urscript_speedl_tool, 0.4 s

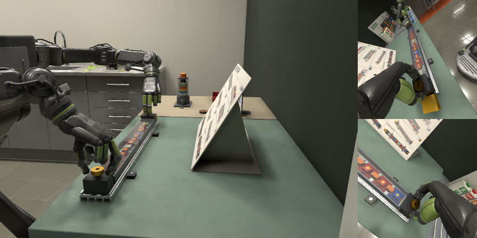R -189 294 611, -1 100 -1, 100 1 5, 36, tips 15 21 124, 24 72 126, 6 72 125, -10 41 62, -22 40 55. L -128 296 1157, -1 100 1, -5 -1 100, 40, tips 15 -20 124, 23 -77 125, 6 -73 125, -10 -41 62, -22 -40 56. Base. Camera 368, 0 28 96, 100 0 0

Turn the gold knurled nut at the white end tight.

speedl(in_tool([-0.001, -0.002, 0.002, 0.00, -0.01, -1.48]), a=5) # right
rq_move(157) # right
set_thumb([0.000, 0.000, 0.000]) # right
set_index([0.000, 0.000, 0.000]) # right
set_middle([0.000, 0.000, 0.000]) # right
set_ring([0.000, 0.000, 0.003]) # right
set_little([-0.002, 0.000, 0.006]) # right
speedl(in_tool([-0.001, -0.001, 0.000, 0.02, -0.01, -1.47]), a=5) # left
rq_move(157) # left
set_thumb([0.000, 0.000, 0.000]) # left
set_index([0.002, 0.012, 0.003]) # left
set_middle([0.000, 0.000, 0.000]) # left
set_ring([0.000, 0.000, 0.003]) # left
set_little([-0.001, 0.000, 0.003]) # left
set_base([0.000, 0.000, 0.000])
